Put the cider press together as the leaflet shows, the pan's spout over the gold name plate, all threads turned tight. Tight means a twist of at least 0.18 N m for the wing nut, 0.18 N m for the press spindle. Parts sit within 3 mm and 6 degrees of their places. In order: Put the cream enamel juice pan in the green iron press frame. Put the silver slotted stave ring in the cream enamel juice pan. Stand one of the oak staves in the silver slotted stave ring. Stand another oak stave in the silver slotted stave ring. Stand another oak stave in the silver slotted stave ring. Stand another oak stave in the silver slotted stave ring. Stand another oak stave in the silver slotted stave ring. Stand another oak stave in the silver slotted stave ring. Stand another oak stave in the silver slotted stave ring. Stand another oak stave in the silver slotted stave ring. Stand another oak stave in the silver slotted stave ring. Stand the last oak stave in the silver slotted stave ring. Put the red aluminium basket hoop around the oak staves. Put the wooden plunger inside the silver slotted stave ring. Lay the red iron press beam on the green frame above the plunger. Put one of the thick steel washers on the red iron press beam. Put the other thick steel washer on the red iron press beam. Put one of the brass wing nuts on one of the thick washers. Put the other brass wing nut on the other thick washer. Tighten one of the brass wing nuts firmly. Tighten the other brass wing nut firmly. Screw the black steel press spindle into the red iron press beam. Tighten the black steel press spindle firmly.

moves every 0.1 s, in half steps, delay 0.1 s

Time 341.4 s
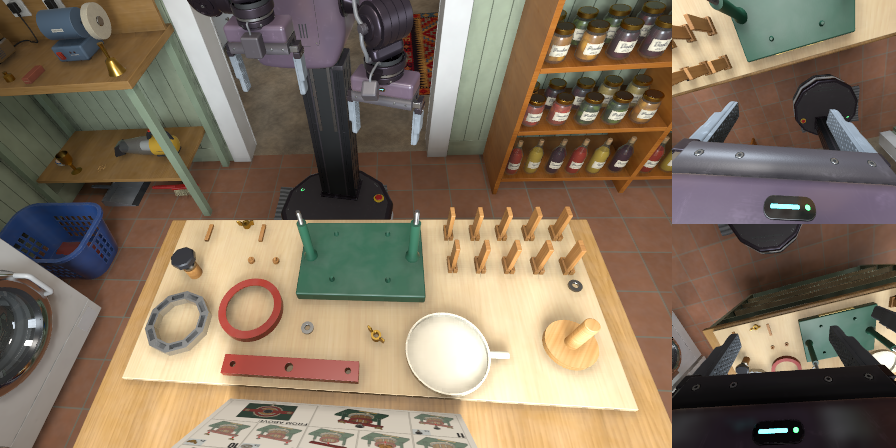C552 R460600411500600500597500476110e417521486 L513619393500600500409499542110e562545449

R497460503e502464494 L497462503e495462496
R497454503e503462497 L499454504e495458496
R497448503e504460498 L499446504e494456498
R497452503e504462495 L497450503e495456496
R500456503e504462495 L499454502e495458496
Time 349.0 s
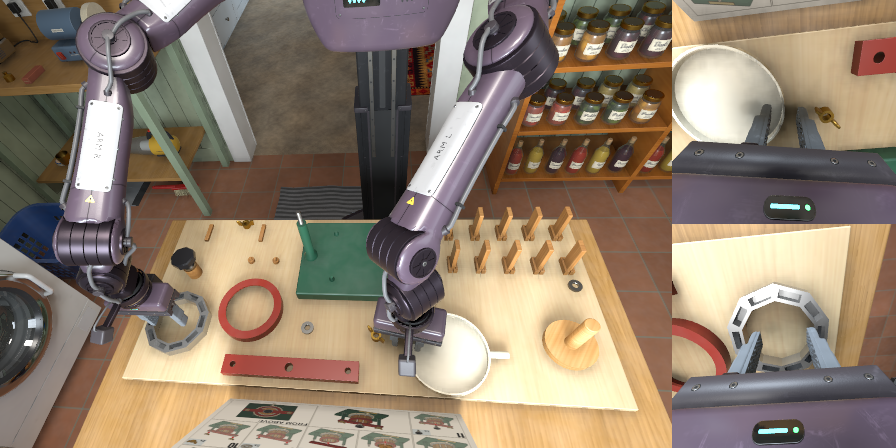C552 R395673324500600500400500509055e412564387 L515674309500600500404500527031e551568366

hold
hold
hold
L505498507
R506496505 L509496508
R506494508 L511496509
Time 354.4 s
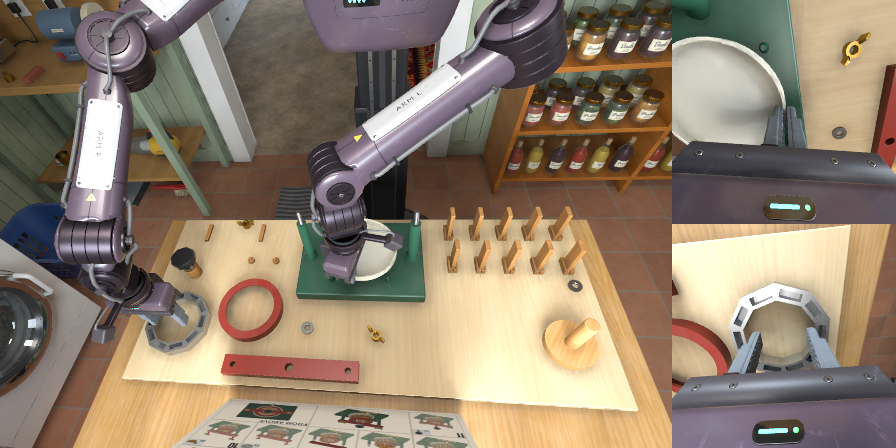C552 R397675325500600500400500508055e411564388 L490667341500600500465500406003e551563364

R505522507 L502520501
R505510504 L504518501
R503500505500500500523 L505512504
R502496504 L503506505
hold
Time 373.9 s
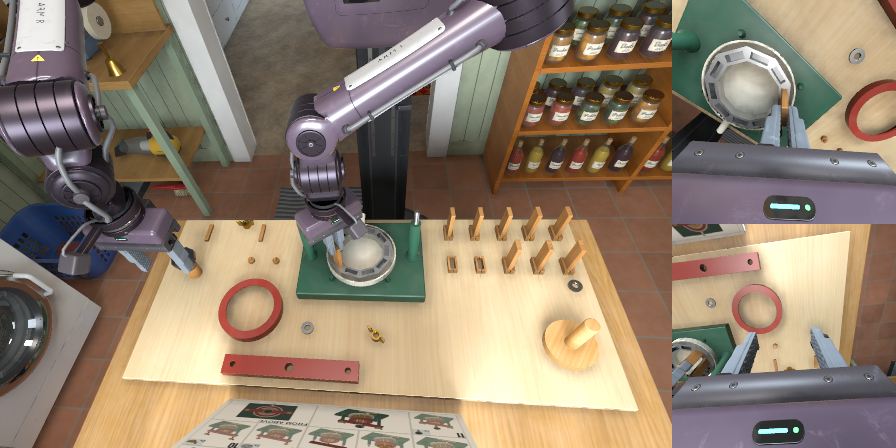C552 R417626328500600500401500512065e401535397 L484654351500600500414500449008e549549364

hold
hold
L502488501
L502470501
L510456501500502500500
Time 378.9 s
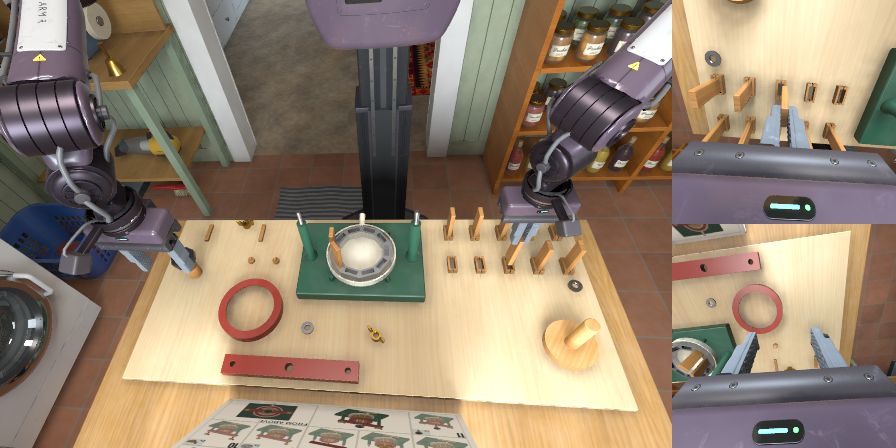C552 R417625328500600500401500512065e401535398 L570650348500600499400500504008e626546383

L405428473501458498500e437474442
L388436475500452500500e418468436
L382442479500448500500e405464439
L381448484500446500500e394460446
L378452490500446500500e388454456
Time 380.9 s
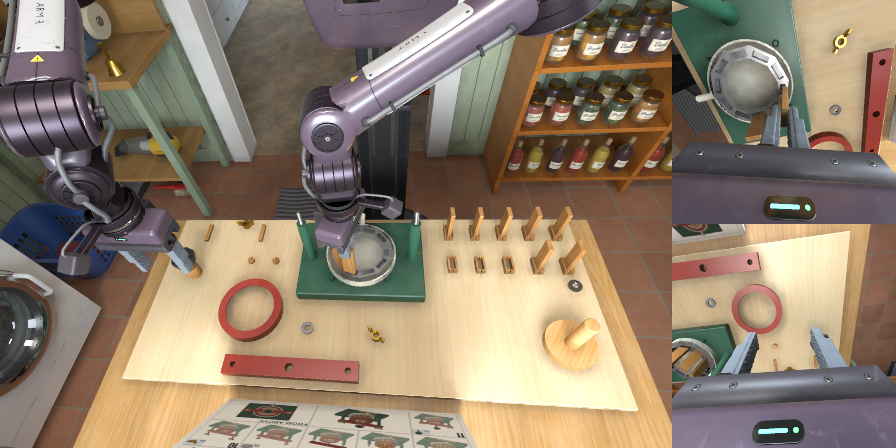C552 R417626328500600500401500512065e401535398 L490648344500600500461500408008e555545362

hold
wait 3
L503498503
hold
hold
hold
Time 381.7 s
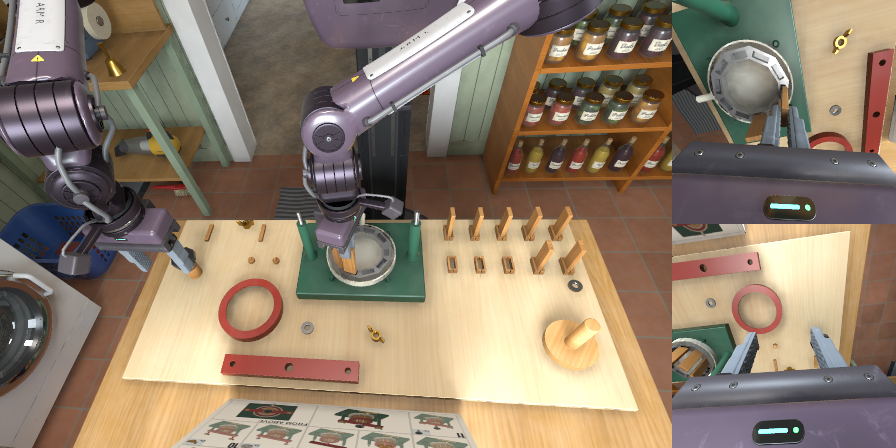C552 R417626328500600500401500512065e401535398 L490648344500600500461500408008e555545362

L505504504
L505510507
L505516507
L503518503
L502518501
L500516503
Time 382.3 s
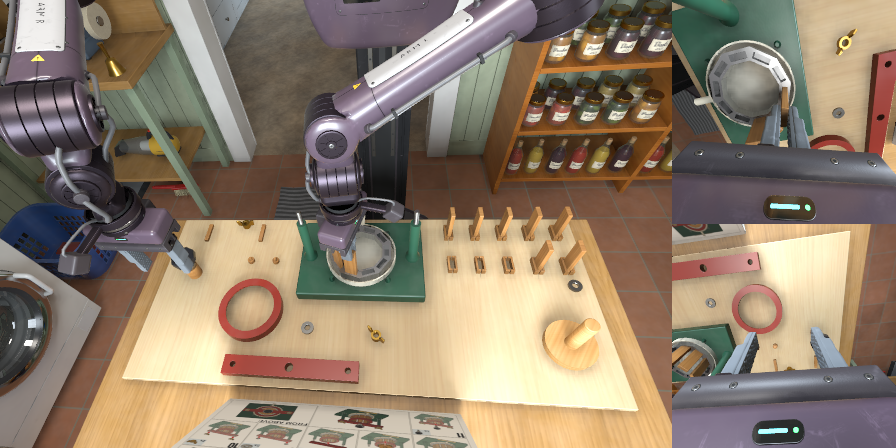C552 R417626328500600500401500512065e401535398 L491652345500600500461500408008e554548362

L500508503500500500500
L503502503
hold
hold
L503498503500500500514
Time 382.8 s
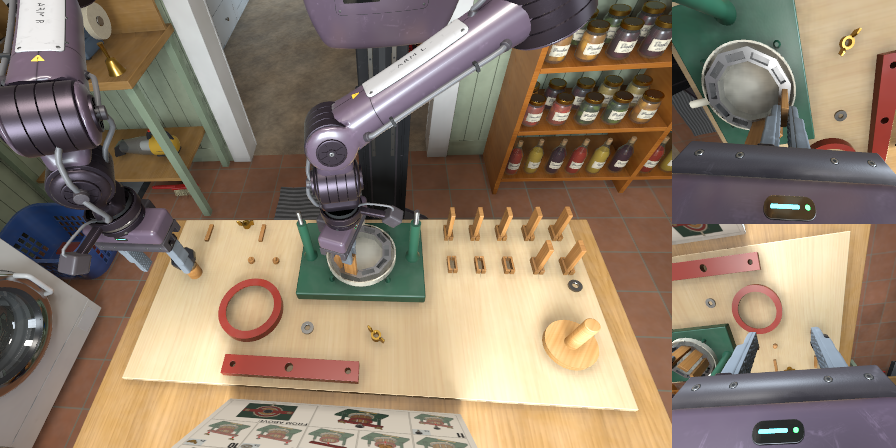C552 R417626328500600500401500512065e401535398 L491654345500600500461500408008e554548362

hold
hold
hold
hold
hold
L502496501
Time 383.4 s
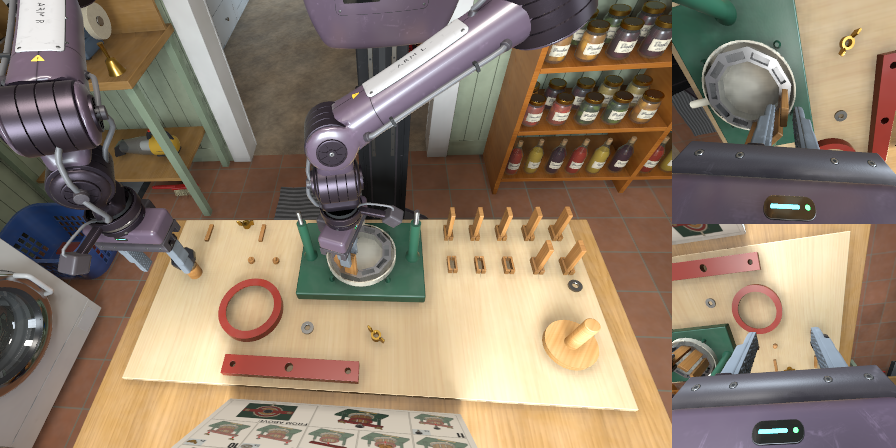C552 R417626328500600500401500512065e401535398 L491654345500600500461500408022e554548362

L502482501
L503464503
L514454502500504500500
L530454499500510500508
L563468490500522500500
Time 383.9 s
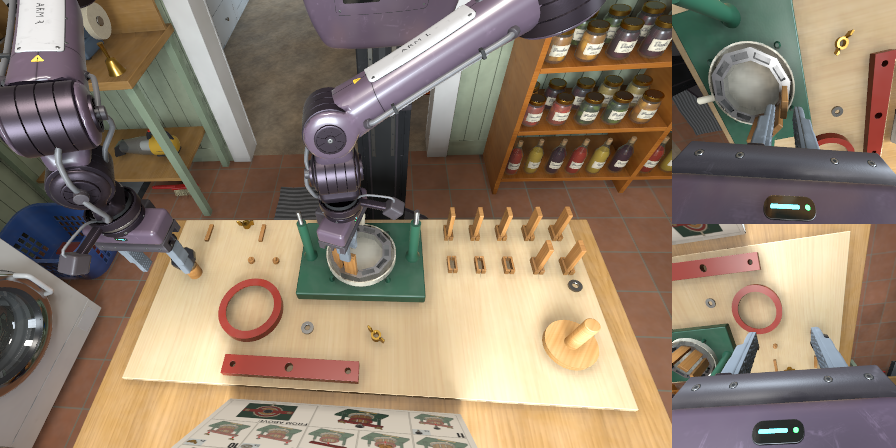C552 R417626328500600500401500512065e401535398 L492646345500600500459500409022e558543361

L597482484500534500500
L617496485502540501500e587470499
L624504489502544501500
L623510493500546500500
L622512498500546500500
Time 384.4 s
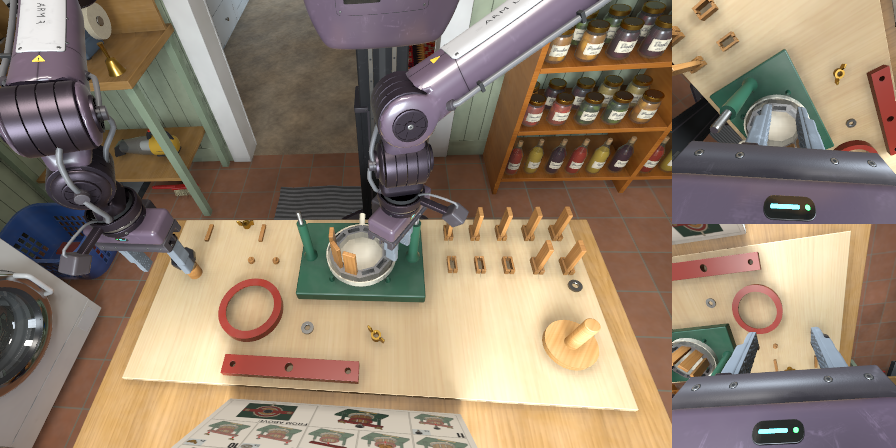C552 R417626328500600500401500512065e401535398 L521644341499600500430500429030e584535362

L622516503500546500500e590494523
L623518506500546500500e598516530
L624520510500546500500e603532539
L625522513500546500500e604542550
L621522518498546499500e596548559
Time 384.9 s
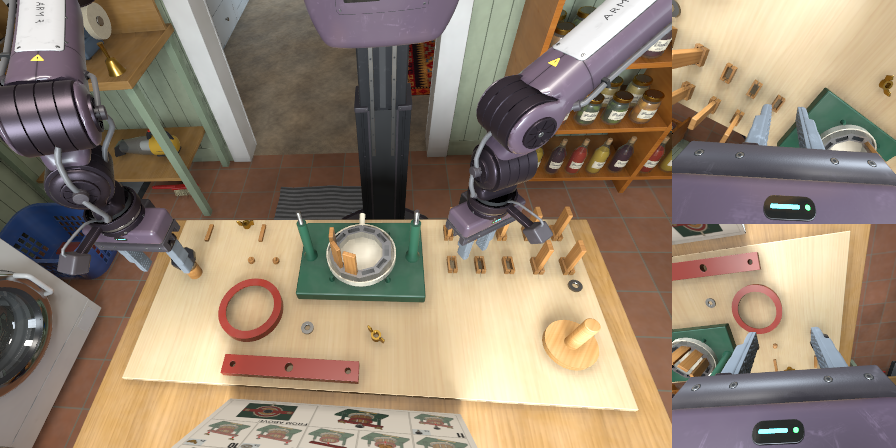C552 R417626328500600500401500512065e401535398 L554649342499600500406499466030e613539373

L620522522500544497500e590542567
L614522525501542498500e576528568
L602520525500538500500e558520562
L574516520500528500500e541516547
L544508513500518500500e522508526
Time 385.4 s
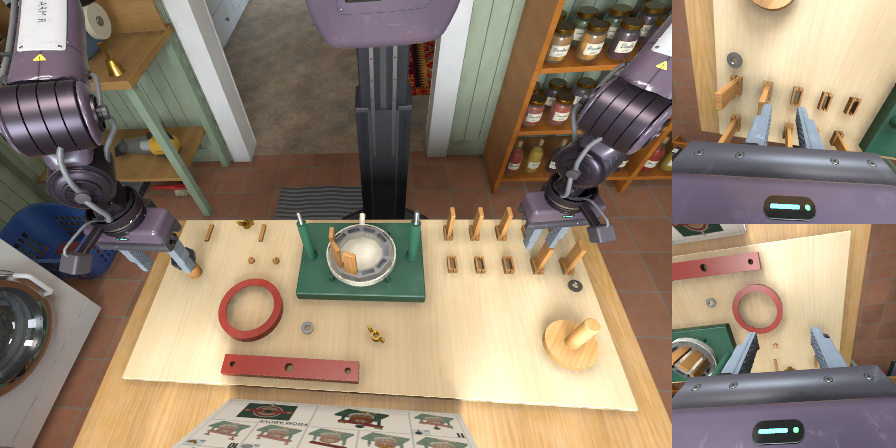C552 R417626328500600500401500512065e401535398 L585655347500600500400500504030e633547391

L519502508e505502507
L503498503498502499500e500500500
hold
hold
hold
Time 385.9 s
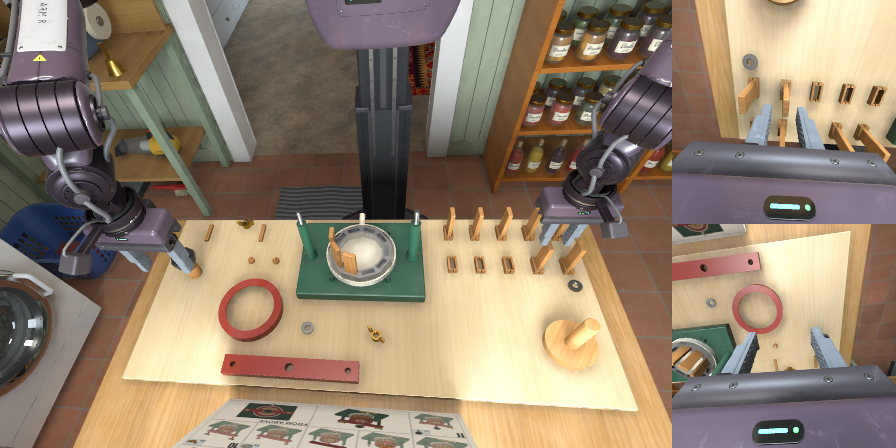C552 R417626328500600500401500512065e401536398 L589656348500600500401500510030e634548393

hold
hold
L499500502
hold
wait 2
L500516503
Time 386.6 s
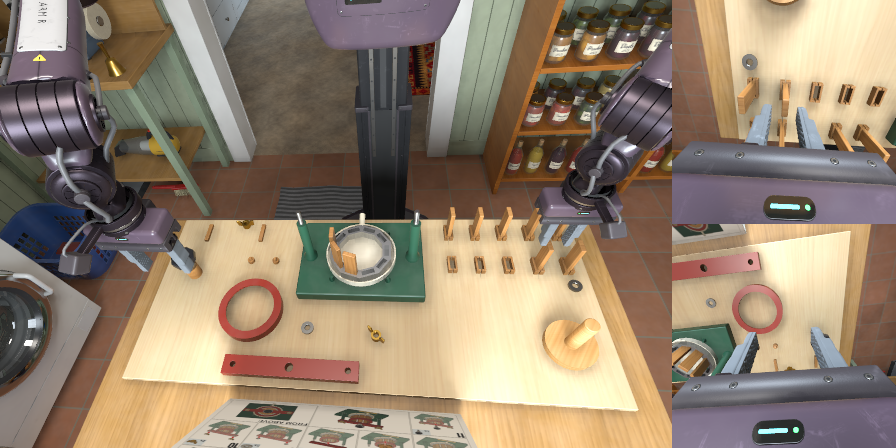C552 R417626328500600500401500512065e401536398 L589656348500600500401500510030e634548393

L499530504
L499528504
L499520502500500500470
L500510500
L500502503
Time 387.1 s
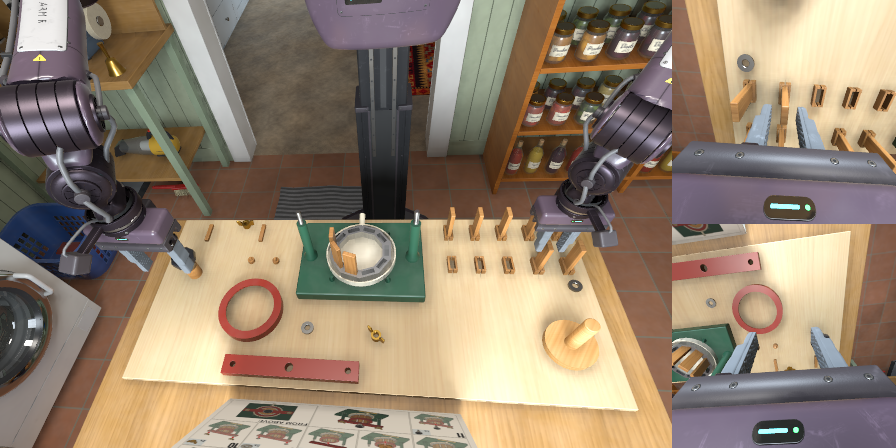C552 R417626328500600500401500512065e401536398 L589663348500600500401500510030e632550391

hold
hold
hold
hold
hold
L499480502
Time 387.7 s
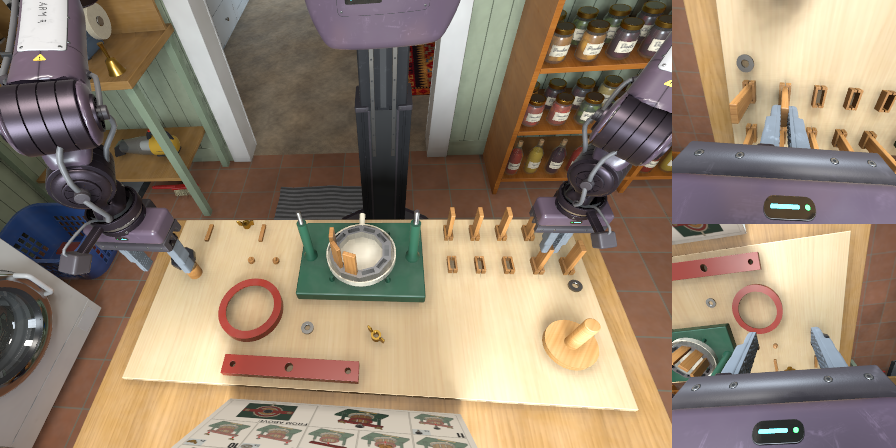C552 R417626328500600500401500512065e401536398 L589663348500600500401500510008e632550391

L496458502500502500500
L480434502500508500500
L457420501500516500500
L424420497500530500500
L395428495501542498500e450468438
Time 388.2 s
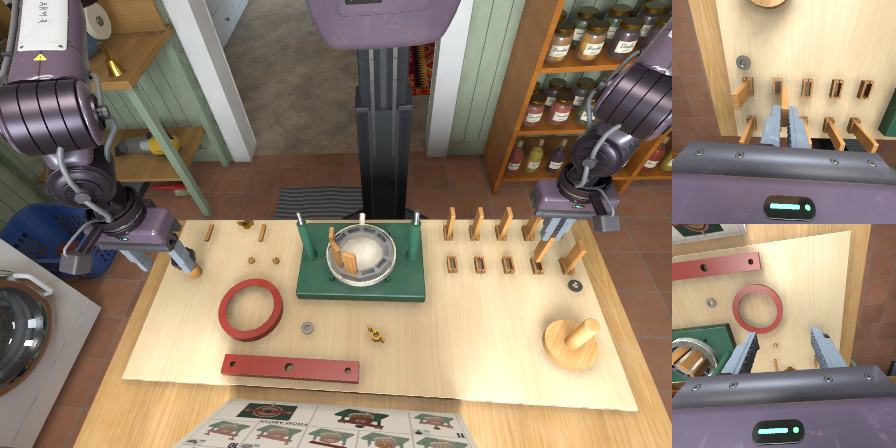C552 R417625328500600500401500512065e401536398 L582647348500600499402500520008e631545390

L380436494501548498500e432466425
L375444494500550500500e417468425
L375452497502550501500e407464430
L375454497502550501500e394454437
L373458496499550502500e386456446
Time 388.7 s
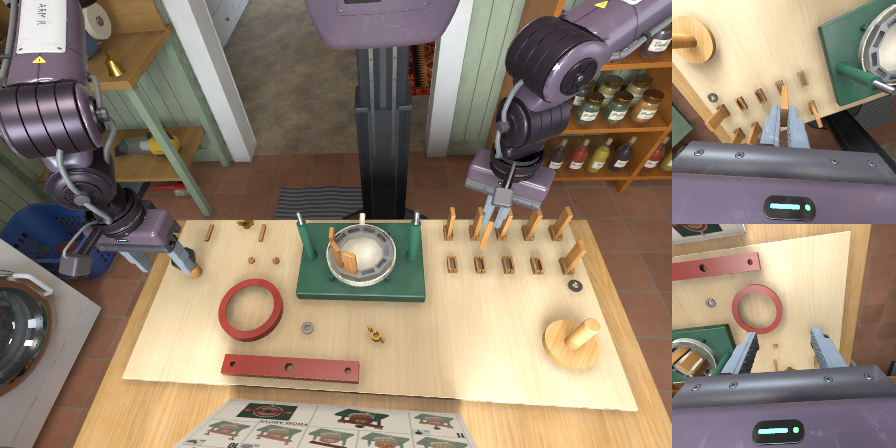C552 R417626328500600500401500512065e401535398 L548632346500600501422500562008e608533371

L370464496499552502500
L369470495500552500500
L372478495500552500500
L380492497499548502500
L398510498499542502500
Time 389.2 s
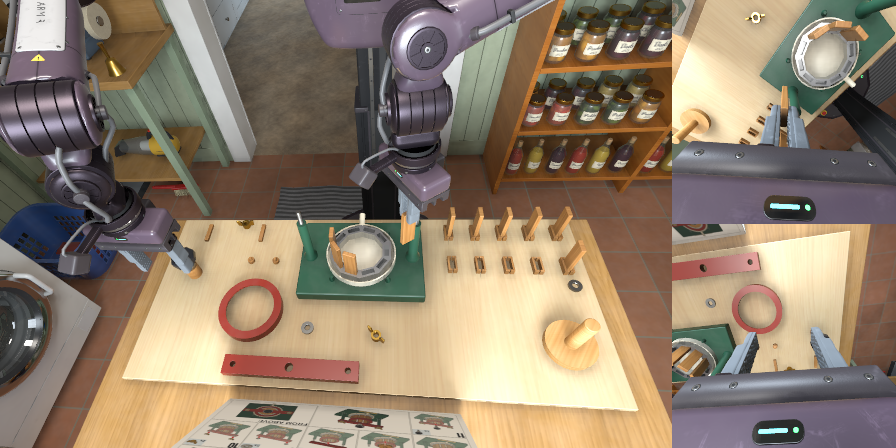C552 R417626328500600500401500512065e401535398 L511624344501600500461500592008e575529362

L438534500499526502500
L476558501500512503500
L499578502
L504586501499500502500
L504572501
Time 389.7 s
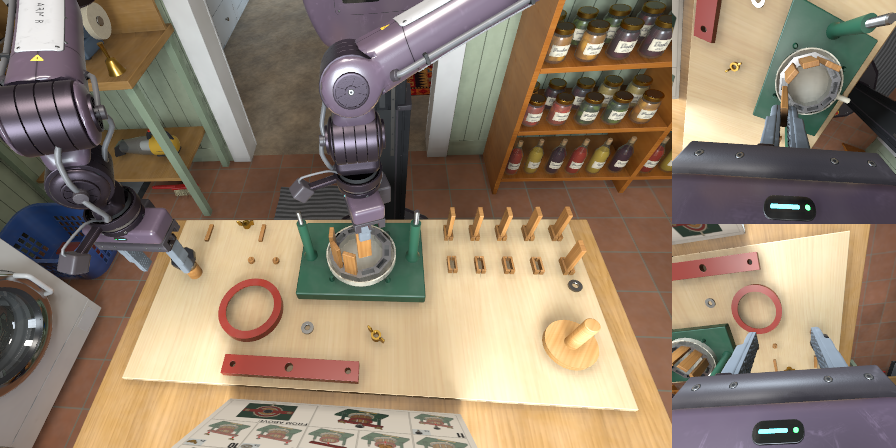C552 R417626328500600500401500512065e401535397 L499639344500600501478499598008e564539361

L502550504
L502524504
L503506503
hold
hold
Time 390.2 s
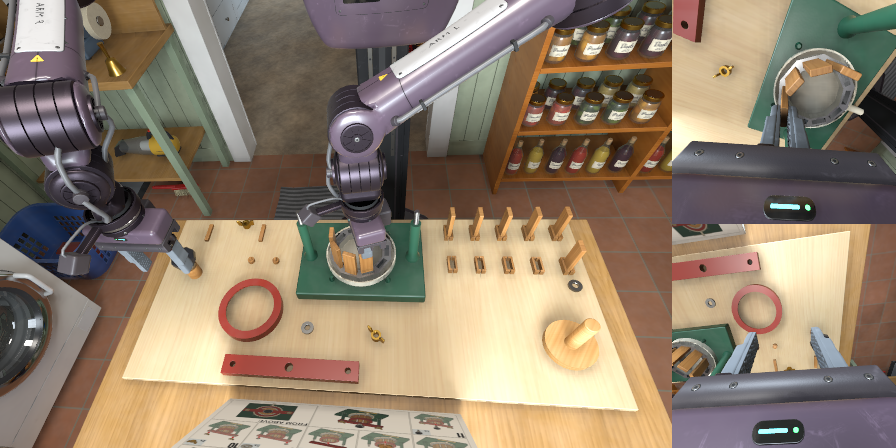C552 R417626328500600500401500512065e401535398 L499648344500600500478500597008e563543361

hold
hold
hold
L503498503
hold
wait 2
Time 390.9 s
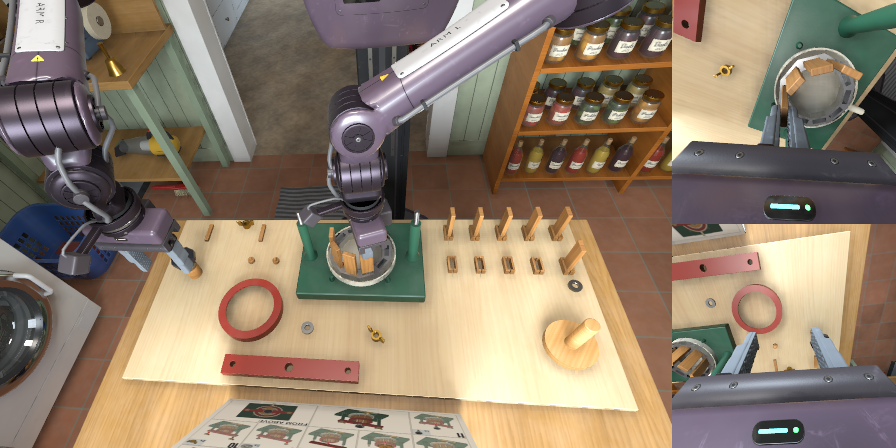C552 R417626328500600500401500512065e401535398 L499648344500600500478500597008e563543361

Re505512494 L502504504
L503510505
L502516504
L502520501
L503520503
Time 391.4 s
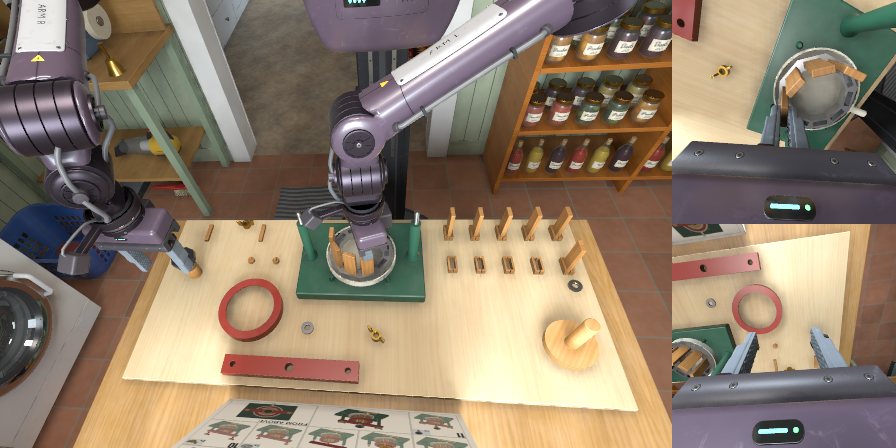C552 R417626328500600500401500512065e401536398 L499652344500600500477500597008e562546361

L503516503
L503508503
hold
hold
L503500503500500500514
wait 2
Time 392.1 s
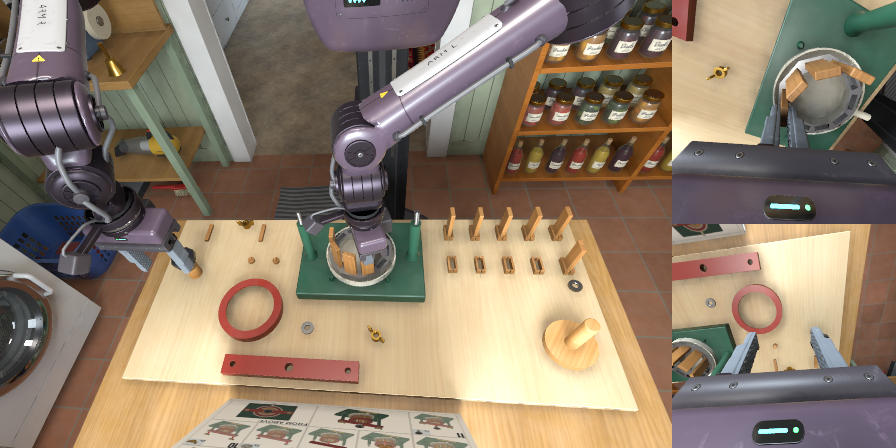C552 R417626328500600500401500512065e401536398 L499654344500600500477500597008e562547361

hold
hold
hold
L500488503
L500470503
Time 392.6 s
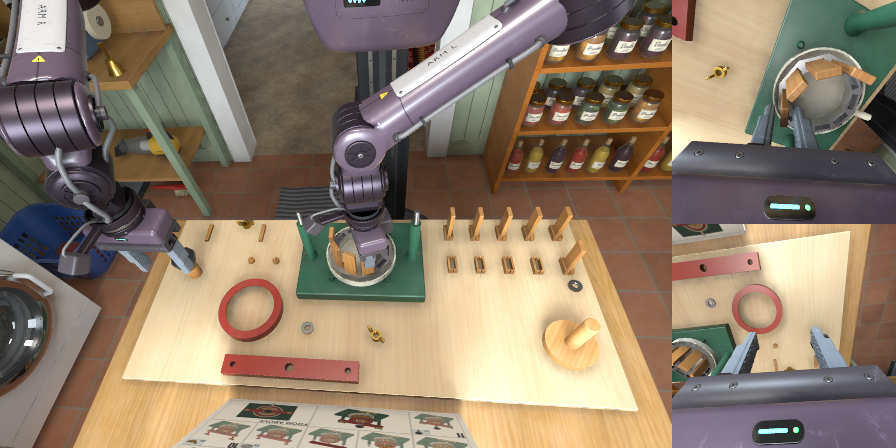C552 R417626328500600500401500512065e401536398 L499654344500600500477500597022e562547361

L510458501500498500500
L523454498500494500500
L550460493500484500508
L588476488500470500500
L615490484500462500500
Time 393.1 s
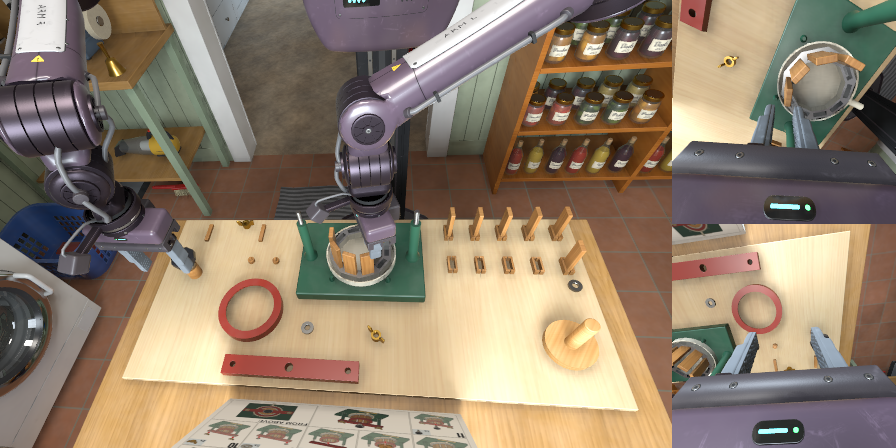C552 R416626328500600500401500512065e401536398 L507644343500600500469500595022e575541361

L628500487500458500500
L630508491500456500500
L630512497500456500500e599502531
L629516501501458498500
L626516501500458500500
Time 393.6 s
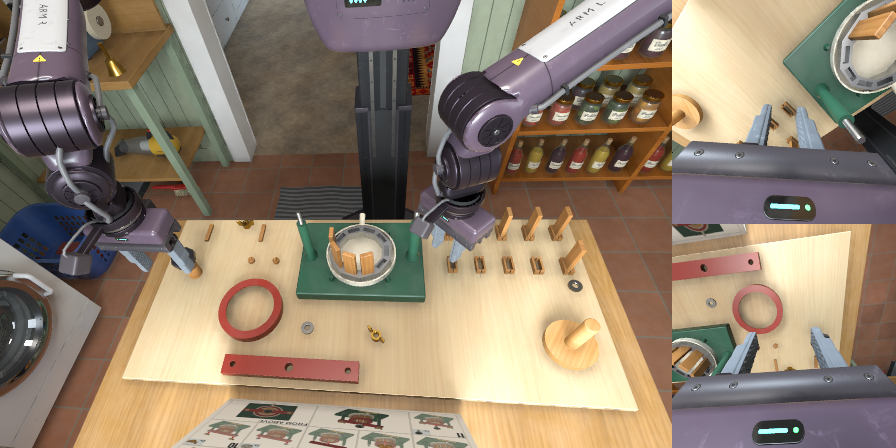C552 R417626328500600500401500512065e401537398 L542646339500600500433500574030e605541368

L627518507500456500500
L629520514501456498500
L628522515500458500500
L625522519500458500500
L621522523500458500500
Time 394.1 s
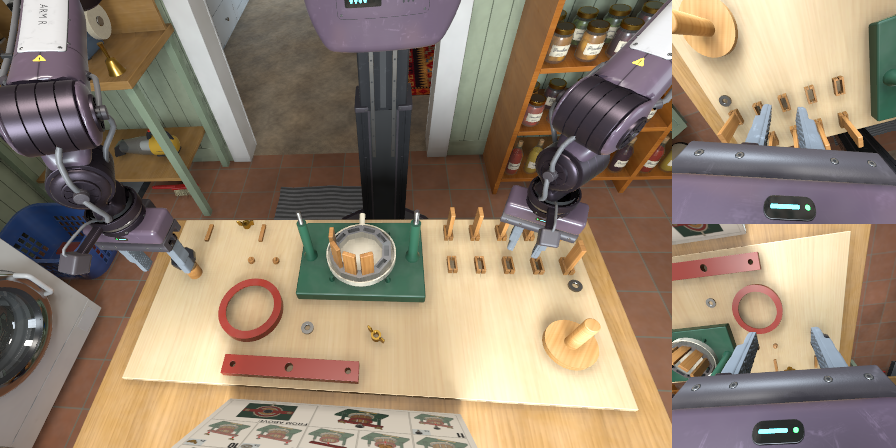C552 R417626328500600500401500512065e401537398 L578651342500600500409500540030e628545386

L617522525498460499500
L596518523500468497500
L564512517501478498500
L534506510500488500500
hold
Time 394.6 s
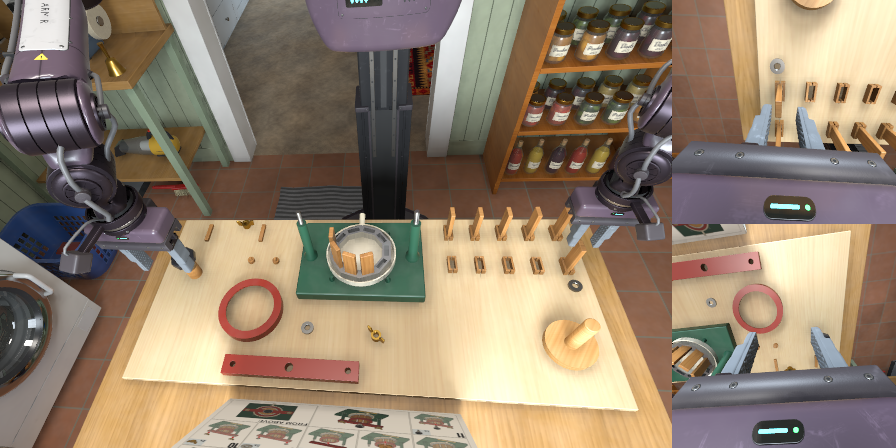C552 R417625328500600500401500512065e401537398 L603656347500600500401500511030e638548400

hold
hold
hold
L500498503
hold
L499498504
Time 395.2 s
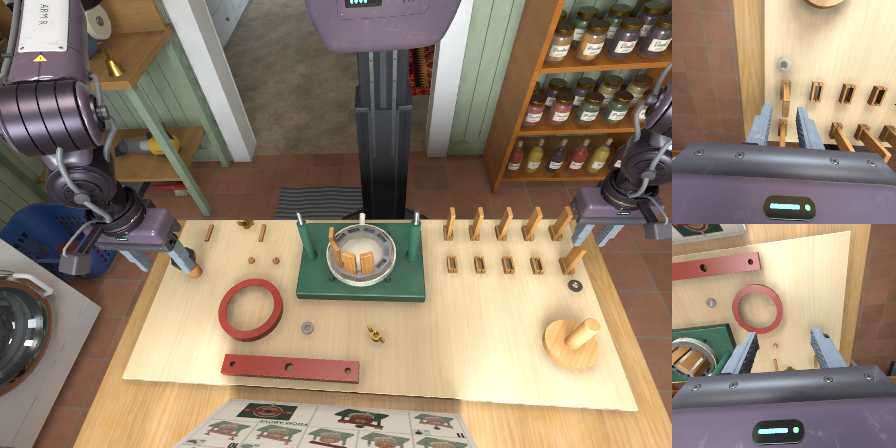C552 R417626328500600500401500512065e401537398 L604656347500600500401500511030e638548400

L497498503
hold
hold
hold
L499516504500498500500
L497530503
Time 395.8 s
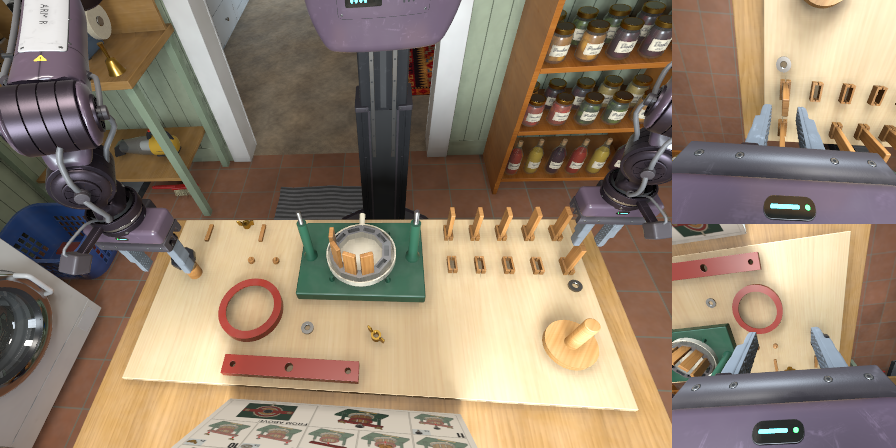C552 R417626328500600500401500512065e401537398 L603657347500600500401500511030e638549400

L497530503
L499520502500500500470
L500510503
hold
hold
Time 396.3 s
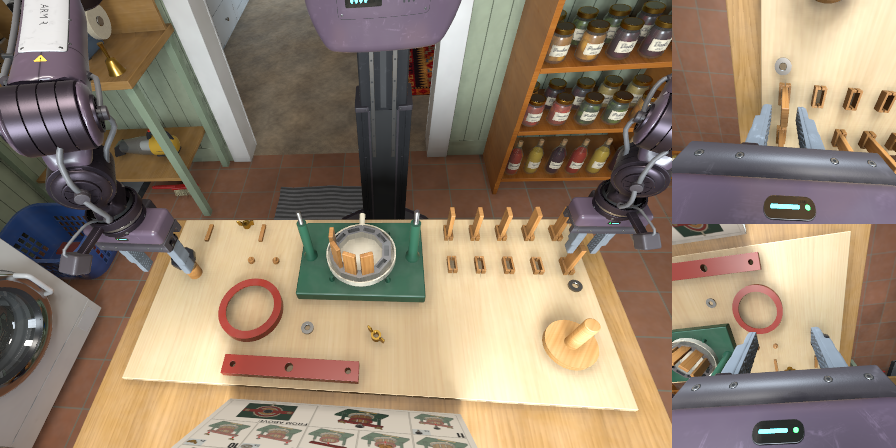C552 R417626328500600500401500512065e401537398 L603663347500600501400500510027e637550398

hold
hold
hold
hold
L500480503
L497460503
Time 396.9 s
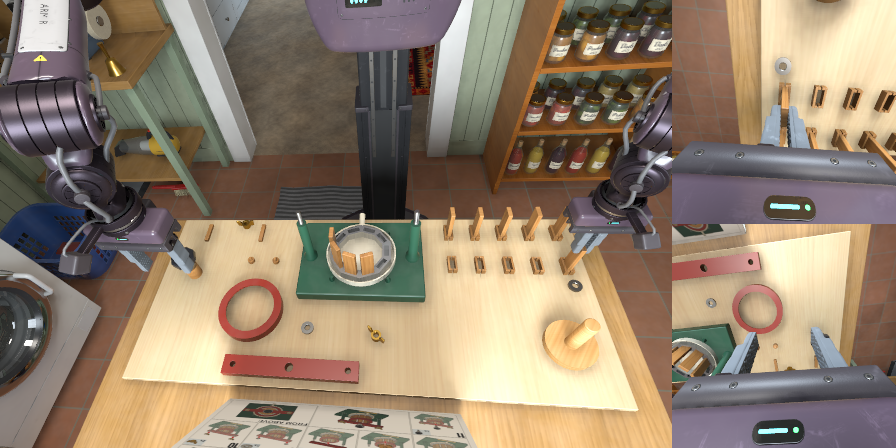C552 R417626328500600500401500512065e401537398 L603663347500600501400500510008e637550399

L483440499500502500500
L463428495500506500500
L431426486500512500500
L402430483501518498500
L386438483501522498500
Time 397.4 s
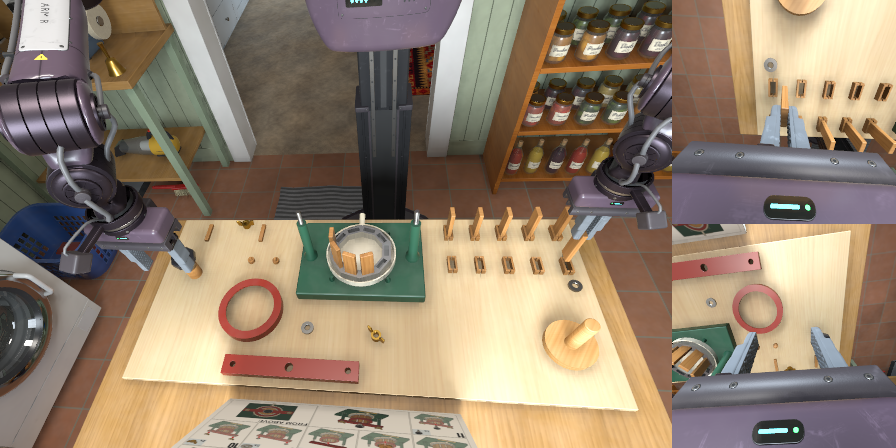C552 R417625328500600500401500512065e401537398 L592645345500600500401500517008e635545394

L381448487500522500500
L377452491500522500500e434470426
L379456495502522501500e418458426
L378460500499522502500e412456434
L377464504499522502500e407458443
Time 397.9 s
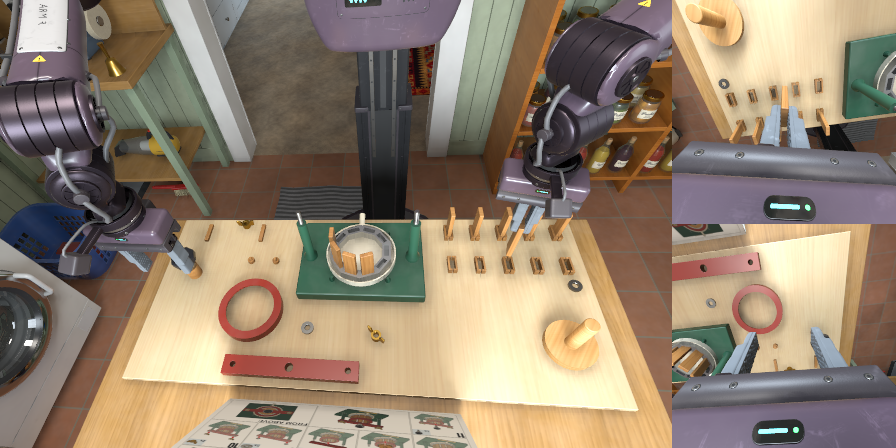C552 R417626328500600500401500512065e401536398 L558631341500600500407500537008e615535375

L377468510500524500500e400470448
L376472514500524500500e397480455
L374478520502522501500e393486463
L377486522500522503500e388476475
L391500524499520502500e393480484
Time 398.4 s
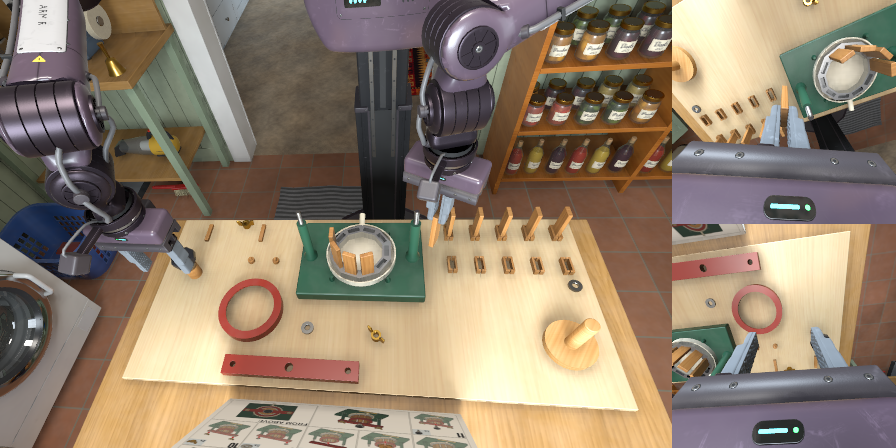C552 R417626328500600500401500512065e401536398 L523624345500600501418500557008e586528364

L413516523499518502500
L450540516
L485562506500504500500
L503576500
L504580501499500502500e488558490
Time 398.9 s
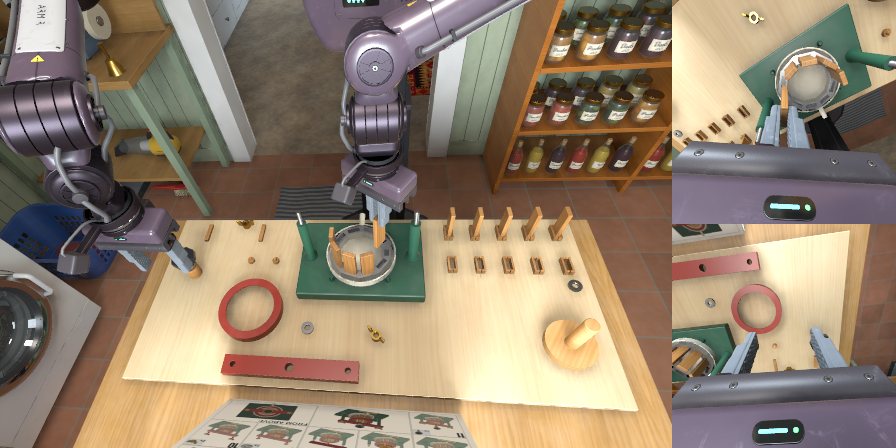C552 R417626328500600500401500512065e401536398 L506635349501600501425500566008e571534361

L503568503e491552492
L500546503
L502522504
hold
hold
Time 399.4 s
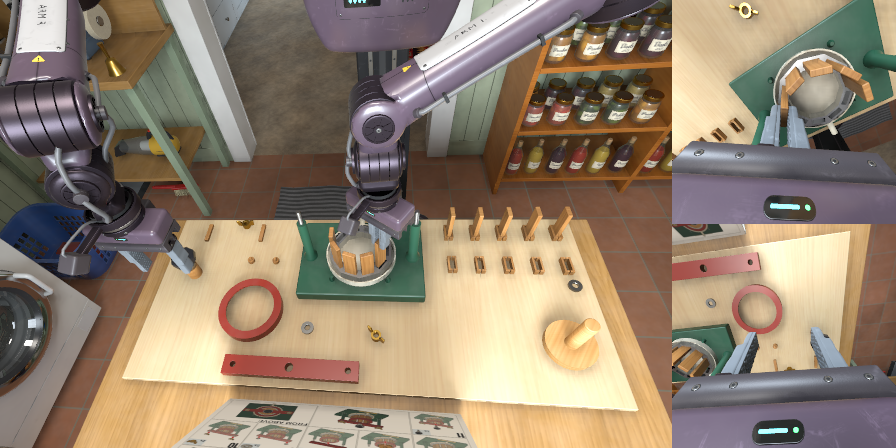C552 R417626328500600500401500512065e401536398 L506648349500600500424500565008e570542360

hold
hold
hold
L502498501
hold
L504498501
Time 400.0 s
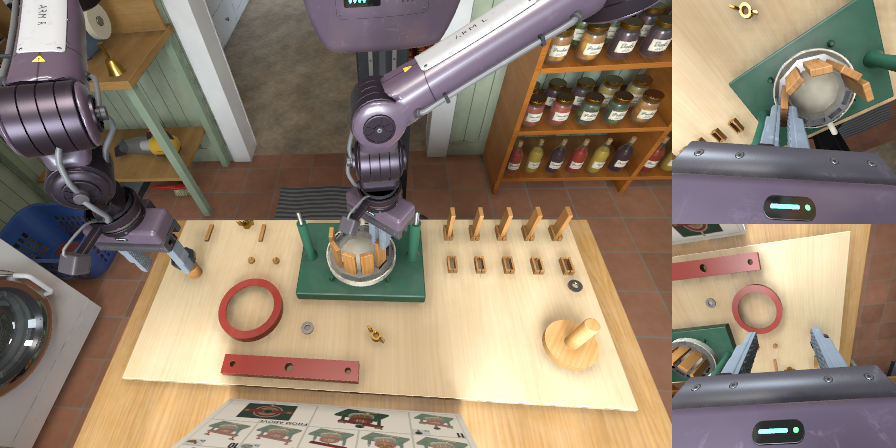C552 R417626328500600500401500512065e401537398 L506648348500600500424500565008e570542360

hold
hold
hold
L502506504
L501512506
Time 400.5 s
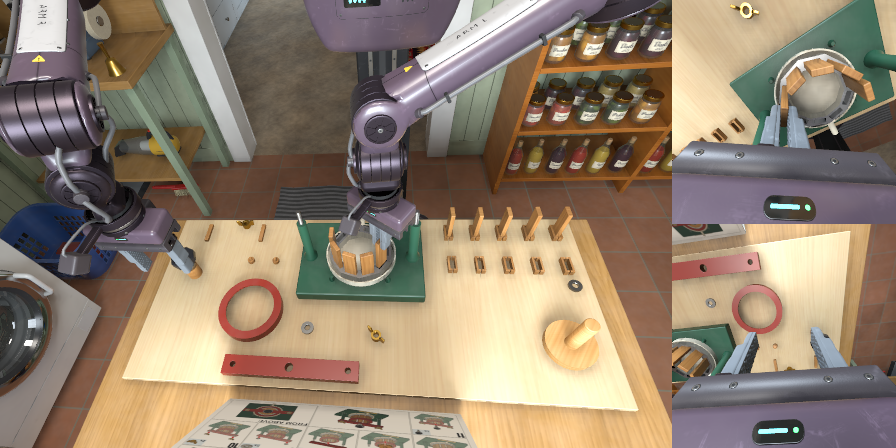C552 R417626328500600500401500512065e401536398 L507649348500600500424500565008e570542360

L502516504
L502520501
L502520501
L502516501
hold
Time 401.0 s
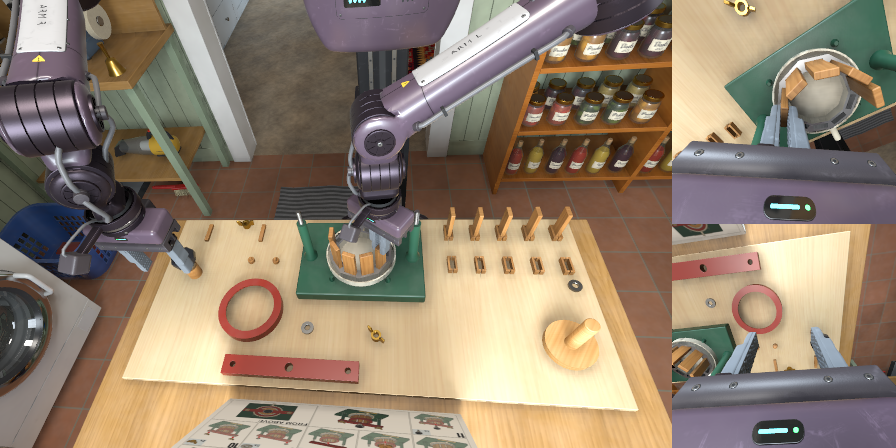C552 R417626328500600500401500512065e401536398 L506654348500600500424500565008e569546360

hold
hold
L502498501500500500514
hold
hold
hold
